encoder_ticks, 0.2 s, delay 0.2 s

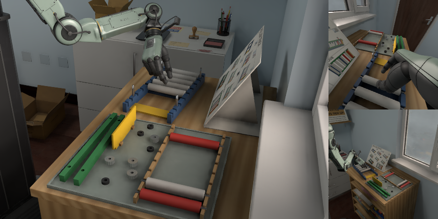R joints -59 24 77 -43 -110 137, 498 368 91, 44 10 -89, 16 -99 -4, 16, tips 20 31 149, 21 80 150, 9 53 79, -14 50 69. Torso joints 758. Base. Camera 1153 -718 668, -45 74 -49, 84 54 4
1380,2320,2921,1555,799,3608,16,20,31,149,21,80,150,9,53,79,-14,50,69,758,0,0,2048

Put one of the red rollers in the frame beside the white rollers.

1480,2298,3012,1542,834,3480,15,20,31,149,20,80,150,8,53,86,-14,49,79,758,0,0,2048
